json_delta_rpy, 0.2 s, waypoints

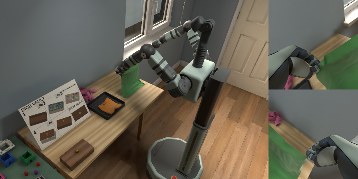R 581 -136 225, -4 43 -90, 100 8 0, 0, tips 13 38 103, 20 43 105, 4 41 103, -8 36 47. L 589 106 204, -2 -38 -93, -100 8 -1, 0, tips 13 -36 103, 20 -46 104, 6 -45 104, -8 -36 47. Base. Camera -263 1276 1194, 41 -67 -62, -82 -57 8

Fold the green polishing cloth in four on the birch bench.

{"right": {"position": {"x": 10.4, "y": -0.3, "z": -9.9}, "rotation": {"roll": 0.0, "pitch": 0.1, "yaw": -0.5}, "thumb": {"thumb_x": 1.3, "thumb_y": 8.3, "thumb_z": -3.8}, "index": {"index_x": -1.5, "index_y": -4.2, "index_z": -2.1}, "middle": {"middle_x": 0.0, "middle_y": -3.3, "middle_z": -1.8}, "ring": {"ring_x": 0.0, "ring_y": -0.8, "ring_z": 0.7}}, "left": {"position": {"x": 10.3, "y": -0.3, "z": -9.8}, "rotation": {"roll": 0.0, "pitch": -0.1, "yaw": 0.1}, "thumb": {"thumb_x": 1.0, "thumb_y": -7.8, "thumb_z": -3.7}, "index": {"index_x": -1.1, "index_y": 5.0, "index_z": -1.9}, "middle": {"middle_x": -0.9, "middle_y": 4.6, "middle_z": -2.6}, "ring": {"ring_x": 0.0, "ring_y": 0.8, "ring_z": 0.7}}}
